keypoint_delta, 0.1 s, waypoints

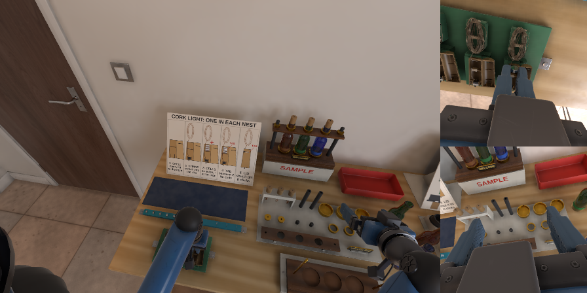R 399 563 276, 15 57 81, 98 0 -18, 94. L -88 808 263, 0 100 0, 98 0 -18, 11. Base. Camera 866, 0 73 68, 100 0 0

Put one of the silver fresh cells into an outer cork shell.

R500499500500502500500501499 L499511492496499499505499497 B500500500
